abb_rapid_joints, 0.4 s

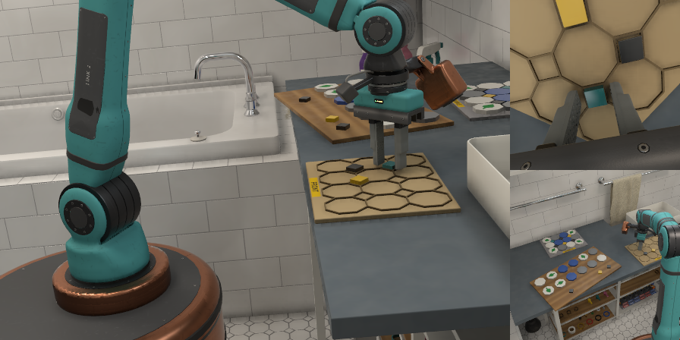R joints 44 9 107 0 63 -71, 534 -451 25, 0 0 -100, -45 89 0, 34. Camera 16 -1504 415, 24 92 -32, 95 -29 -9
MoveAbsJ [43.6,9.4,107.4,0.0,63.2,-70.5], vmax, fine, tool0;
g_MoveTo 34.4;

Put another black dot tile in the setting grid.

MoveAbsJ [41.5,6.7,107.7,0.1,65.4,-69.4], vmax, fine, tool0;
